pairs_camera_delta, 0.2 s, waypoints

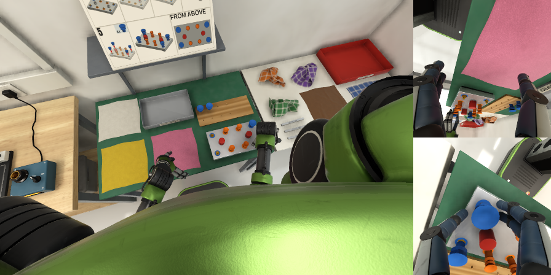R 293 17 933, -2 43 90, -64 69 -34, 51, tips 0 -34 145, 12 33 147, -12 34 146. L -149 137 856, 28 15 95, -58 -76 29, 126, tips 0 75 145, 12 -74 147, -12 -74 147. Base. Head -15 69. Camera 1730, 0 -36 -93

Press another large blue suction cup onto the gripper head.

R: position x=+0 y=-1 z=-2 grip=+1 thumb thumb_x=+0 thumb_y=+0 thumb_z=+0 index index_x=+0 index_y=+0 index_z=+0 middle middle_x=+0 middle_y=+0 middle_z=+0 | L: position x=+0 y=+0 z=+0 | base forward=+0 left=+0 turn_left=+0.0
